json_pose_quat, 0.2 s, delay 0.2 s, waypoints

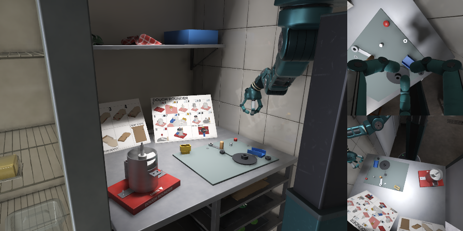R 628 -240 210, 0 0 -100, -84 -54 0, 21, tips 0 -19 136, 16 9 136, -16 9 136. Base. Camera -501 546 601, 92 -26 -29, -27 -96 -1
{"arm": {"position": [0.628, -0.240, 0.210], "rotation": [0.001, -0.879, 0.477, -0.001], "gripper": 0.021, "thumb": [0.000, -0.019, 0.136], "index": [0.016, 0.009, 0.136], "middle": [-0.016, 0.009, 0.136]}, "base": [0.000, 0.000, 0.000]}

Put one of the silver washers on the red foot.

{"arm": {"position": [0.627, -0.240, 0.168], "rotation": [-0.001, -0.879, 0.477, 0.002], "thumb": [0.000, -0.019, 0.137], "index": [0.016, 0.010, 0.136], "middle": [-0.017, 0.010, 0.137]}, "base": [0.001, 0.000, 0.000]}
